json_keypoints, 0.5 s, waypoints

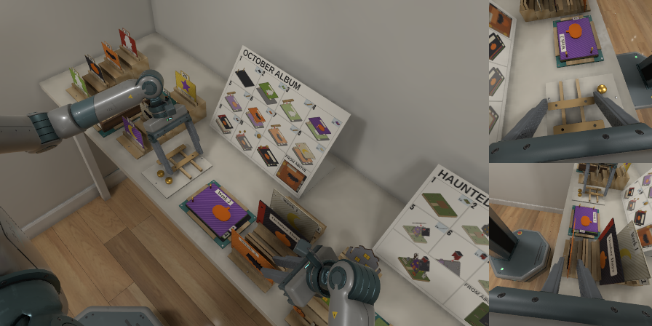R 490 -258 107, 0 62 -79, 100 0 0, 30. L 583 189 29, 0 -47 -88, -100 1 0, 109. Base. Camera 170 -423 922, 47 41 -78, 70 -71 5
{"right": {"points": [489.9, -332.3, 200.9, 464.8, -258.0, 106.6, 515.2, -258.2, 106.6]}, "left": {"points": [583.7, 245.2, 135.3, 518.7, 189.1, 29.5, 648.1, 188.4, 29.5]}, "base": [0.0, 0.0, 0.000]}

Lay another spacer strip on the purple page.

{"right": {"points": [489.9, -332.7, 200.8, 464.8, -258.4, 106.5, 515.2, -258.6, 106.5]}, "left": {"points": [565.8, 192.8, 168.8, 502.5, 136.8, 63.0, 627.8, 136.2, 62.5]}, "base": [-0.2, 0.4, 0.000]}
